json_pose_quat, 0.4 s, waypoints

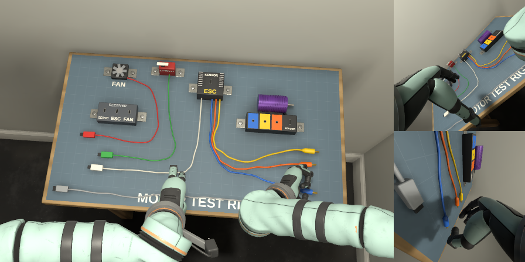R 524 -232 30, -12 -70 -70, 99 -17 0, 14, tips 14 21 90, 14 58 91, 5 37 63. L 472 54 157, 0 0 -100, -100 0 0, 81, tips 13 10 103, 18 -89 104, 3 -90 105. Base. Camera 343 9 979, 31 1 -95, 3 -100 -1
{"right": {"position": [0.524, -0.232, 0.030], "rotation": [0.247, 0.705, 0.596, -0.295], "gripper": 0.014, "thumb": [0.014, 0.021, 0.090], "index": [0.014, 0.058, 0.091], "middle": [0.005, 0.037, 0.063]}, "left": {"position": [0.472, 0.054, 0.157], "rotation": [0.000, 0.707, -0.707, -0.001], "gripper": 0.081, "thumb": [0.013, 0.010, 0.103], "index": [0.018, -0.089, 0.104], "middle": [0.003, -0.090, 0.105]}, "base": [0.000, 0.000, 0.000]}

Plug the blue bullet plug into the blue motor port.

{"right": {"position": [0.523, -0.237, 0.004], "thumb": [0.014, 0.020, 0.091], "middle": [0.005, 0.036, 0.062]}}
